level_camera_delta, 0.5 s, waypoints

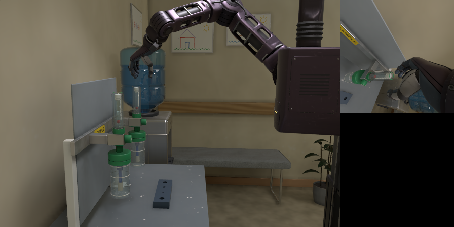R -98 36 1047, 13 90 41, -95 -1 31, 42, tips 12 12 104, 18 66 105, 4 67 105, -11 67 103, -23 69 92. Base. Camera 519, 0 16 99, 100 0 0

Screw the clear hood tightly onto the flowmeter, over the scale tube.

R518492495499491499501t500500500i500500500m500500500r500500500l500500500 B500500500
